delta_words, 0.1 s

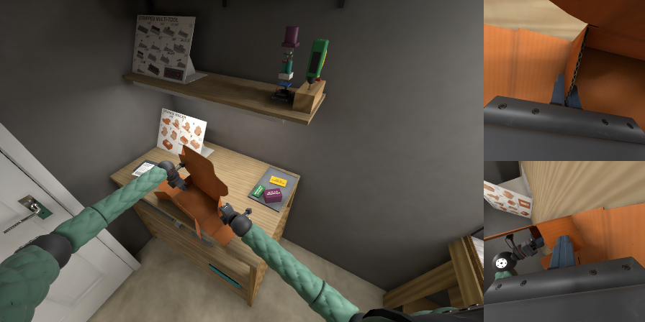R -103 797 535, -50 49 72, 38 87 -32, 0. L -348 835 707, 18 96 21, 76 0 -65, 3. Base. Camera 852, 0 66 75, 100 0 0

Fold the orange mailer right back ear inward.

R left 30 away 12 tipaway 0 open 1 L left 1 down 15 near 1 tipaway 0 close 3 B500500500
